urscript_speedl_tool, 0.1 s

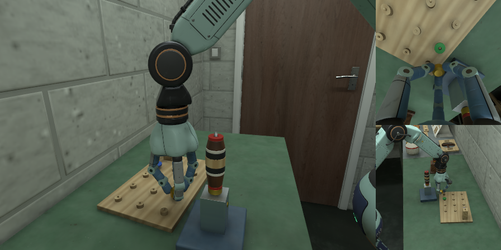R -31 268 404, 1 100 0, 95 0 -32, 19, tips 0 -17 146, 15 9 146, -15 9 146. Base. Camera 1190, -1 30 95, 100 2 0

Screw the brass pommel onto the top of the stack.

speedl(in_tool([-0.016, 0.039, -0.196, 0.01, 0.00, -0.29]), a=5)
rq_move(247)
set_thumb([0.000, 0.000, 0.000])
set_index([0.000, 0.000, 0.000])
set_middle([0.000, 0.000, 0.000])
set_base([0.000, 0.000, 0.00])
